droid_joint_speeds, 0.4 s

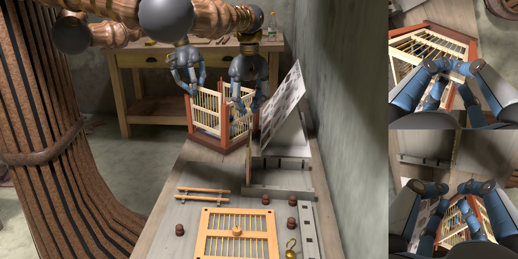R joints 33 79 -100 99 78 -82 -70, 662 -81 240, -1 0 -100, -74 67 1, 30, tips 0 -25 179, 25 0 178, 0 24 178, -24 0 179. L joints -86 70 112 139 -48 -90 -37, 465 125 230, 19 -10 -98, -93 -33 -15, 0, tips 0 7 178, 8 1 177, 3 -8 177, -6 -8 173. Torso joints 489. Camera 584 -1123 673, -9 89 -44, 100 7 -7

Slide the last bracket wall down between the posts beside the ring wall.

[0.07, -0.09, -0.03, -0.04, -0.10, 0.02, 0.29, 0.85, 0.000, 0.000, 0.000, 0.000, 0.000, 0.000, 0.000, 0.000, 0.000, 0.000, 0.000, 0.000, 0.00, 0.00, 0.00, 0.00, 0.00, 0.00, 0.00, 1.00, 0.000, 0.000, 0.000, 0.000, 0.000, 0.000, 0.000, 0.000, 0.003, 0.000, 0.000, 0.000, 0.000]
